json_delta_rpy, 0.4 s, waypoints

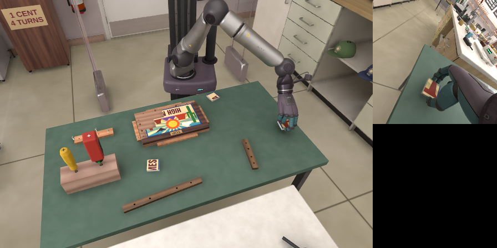R 467 435 884, 0 0 -100, 99 12 0, 43, tips 15 18 124, 24 76 125, 6 76 125, -10 40 61, -21 40 55. Base. Camera 1212 -4 1675, -69 1 -73, 2 100 0

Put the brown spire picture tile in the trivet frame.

{"arm": {"position": {"x": -6.3, "y": -112.6, "z": 27.7}, "rotation": {"roll": 0.0, "pitch": 0.0, "yaw": 2.0}, "grip": 0.29, "thumb": {"thumb_x": 0.8, "thumb_y": 13.1, "thumb_z": -1.9}, "index": {"index_x": -0.7, "index_y": -8.7, "index_z": -1.2}, "middle": {"middle_x": -0.1, "middle_y": -6.6, "middle_z": -1.3}, "ring": {"ring_x": 0.1, "ring_y": 1.0, "ring_z": -4.5}, "little": {"little_x": 0.0, "little_y": 0.2, "little_z": -2.9}}}
